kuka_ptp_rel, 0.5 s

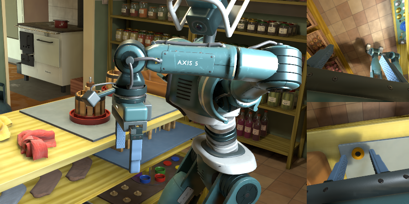R joints 83 137 -125 54 -60 62 138, -192 -722 839, 0 0 -100, 76 65 0, 53. L joints -20 117 26 97 115 -91 17, 410 430 1100, 0 0 -100, 0 -100 0, 110. Torso joints 390. Base. Camera 603 1144 1446, -31 -90 -29, -95 31 6

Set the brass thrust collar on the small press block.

R: PTP_REL {A1 2.08, A2 -0.63, A3 -1.92, A4 -1.13, A5 -0.26, A6 -0.92, A7 -0.24}
